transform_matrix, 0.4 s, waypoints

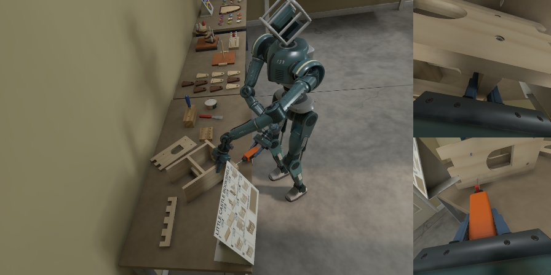R 410 183 33, 88 19 -44, 21 -98 0, 42. L 680 241 106, 49 10 -86, -21 98 0, 18. Base. Camera 969 1292 1386, -19 -71 -68, -90 40 -17
right matrix: 0.426 0.206 0.881 0.410 0.091 -0.978 0.185 0.183 0.900 0.001 -0.436 0.033; gripper: 0.042
left matrix: -0.845 -0.206 0.493 0.680 -0.178 0.979 0.104 0.241 -0.504 0.000 -0.864 0.106; gripper: 0.018
base: 0.000 0.000 0.000

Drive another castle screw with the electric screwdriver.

right matrix: 0.422 0.207 0.883 0.410 0.090 -0.978 0.186 0.183 0.902 0.001 -0.432 0.034; gripper: 0.032
left matrix: -0.846 -0.208 0.491 0.679 -0.179 0.978 0.105 0.240 -0.502 0.001 -0.865 0.107; gripper: 0.045
